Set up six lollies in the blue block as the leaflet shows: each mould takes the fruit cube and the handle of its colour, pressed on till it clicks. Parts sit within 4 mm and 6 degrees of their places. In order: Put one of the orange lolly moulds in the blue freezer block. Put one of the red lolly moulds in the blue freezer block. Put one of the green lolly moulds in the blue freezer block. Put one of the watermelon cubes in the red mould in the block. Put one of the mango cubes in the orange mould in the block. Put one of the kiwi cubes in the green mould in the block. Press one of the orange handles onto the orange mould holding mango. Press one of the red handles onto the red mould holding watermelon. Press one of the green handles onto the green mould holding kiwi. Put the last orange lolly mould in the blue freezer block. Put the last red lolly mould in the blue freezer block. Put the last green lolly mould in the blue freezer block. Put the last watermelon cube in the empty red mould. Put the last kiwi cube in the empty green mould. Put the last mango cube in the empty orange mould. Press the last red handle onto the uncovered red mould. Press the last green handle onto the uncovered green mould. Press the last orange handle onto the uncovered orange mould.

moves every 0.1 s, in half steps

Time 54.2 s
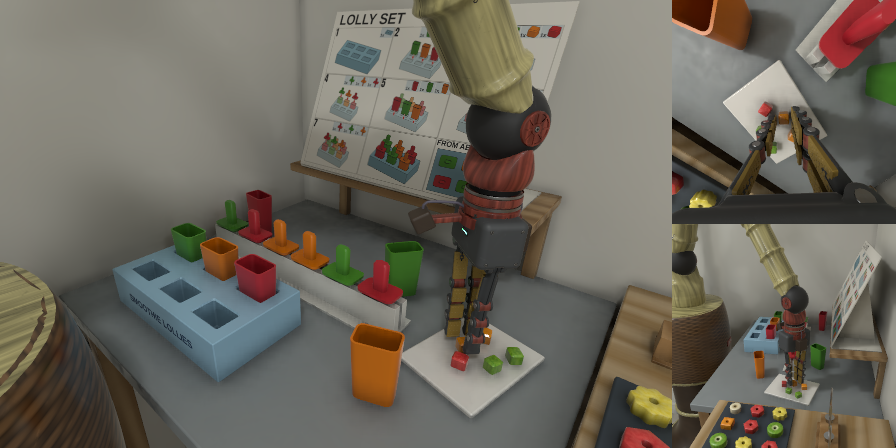C525 R544587362500600500493500600024e479437337

hold
hold
R497498501500500500492
hold
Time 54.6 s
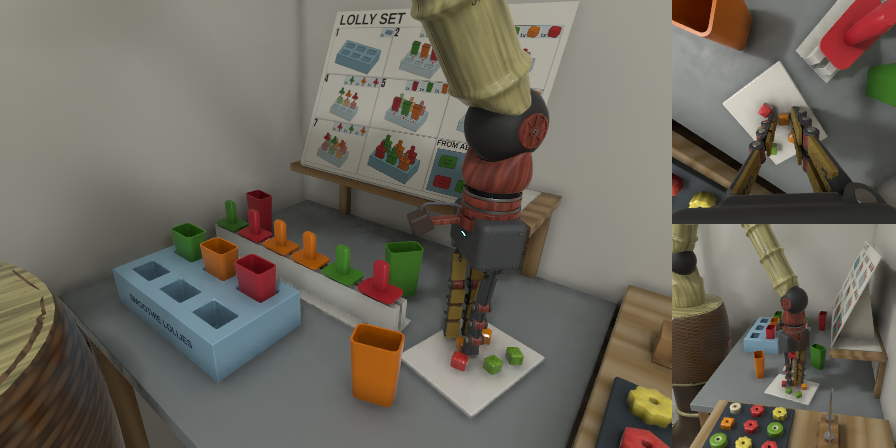C525 R544587362500600500493500600024e479438337

R498496499
hold
hold
hold
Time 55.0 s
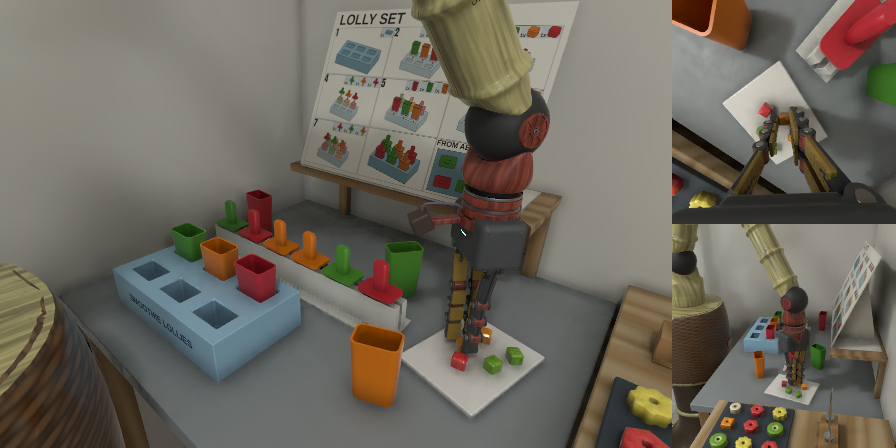C525 R544587361500600500493500600017e479438337

hold
hold
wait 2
R497476501
R496452501500502500500
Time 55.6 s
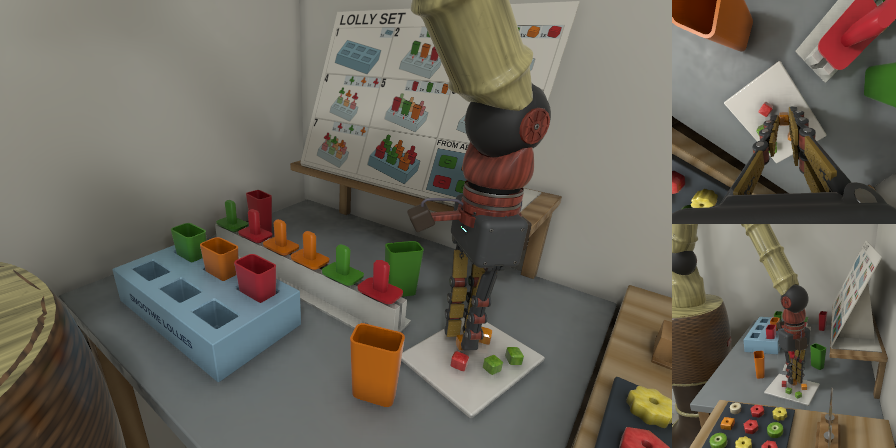C525 R544585362500600500493500600016e479437337

R491422501501508498500
R482404502500514500500
R469396508500518500500
R455404513499520502500
